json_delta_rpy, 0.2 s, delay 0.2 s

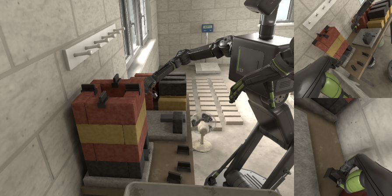R 565 -485 84, 7 -32 -95, 98 18 1, 7, tips 15 36 124, 24 57 126, 6 59 125, -10 40 59, -21 40 54. L 355 298 457, 1 -1 -100, -57 82 -1, 96, tips 15 12 123, 21 -106 124, 4 -106 125, -13 -107 122, -28 -104 102. Base. Camera 882 799 813, -27 -86 -44, -94 34 -7

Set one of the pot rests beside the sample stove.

{"right": {"position": {"x": -0.8, "y": 1.5, "z": 16.7}, "grip": 0.00, "ring": {"ring_x": -0.5, "ring_y": 0.8, "ring_z": -1.4}, "little": {"little_x": -0.1, "little_y": 0.4, "little_z": -0.9}}}
